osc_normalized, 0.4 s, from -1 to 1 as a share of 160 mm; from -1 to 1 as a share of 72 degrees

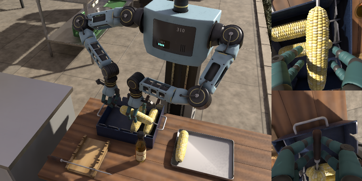R 250 -277 125, 0 -7 -100, -100 5 -1, 11, tips 18 -13 130, 19 15 130, -19 15 131, -19 -13 131. L 257 -112 118, 0 0 -100, 100 -5 0, 60, tips 19 38 131, 19 -38 131, -19 -38 131, -19 38 131. Base. Camera 1095 347 1068, -68 -37 -64, -48 88 -1

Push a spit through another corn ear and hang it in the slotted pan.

[-0.029, 0.008, 0.003, 0.004, 0.013, -0.024, 1.00, 0.000, 0.000, 0.000, 0.000, 0.000, 0.000, 0.000, 0.000, 0.000, 0.000, 0.000, 0.000, 0.000, 0.005, 0.133, 0.000, 0.000, 0.000, -0.08, 0.000, 0.000, 0.000, 0.000, 0.000, 0.000, 0.000, 0.000, 0.000, 0.000, 0.000, 0.000, 0.000, 0.000, 0.000]
